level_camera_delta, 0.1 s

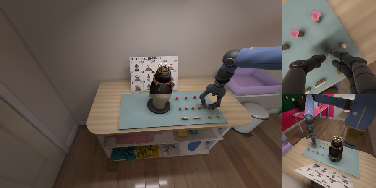R 482 598 559, -1 100 0, 81 1 -59, 18, tips 0 -21 176, 15 20 178, -15 20 178. Base. Camera 658, 0 66 75, 100 1 0

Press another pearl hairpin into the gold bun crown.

R500500500500500500499t500500500i500500500m500499500 B500500500
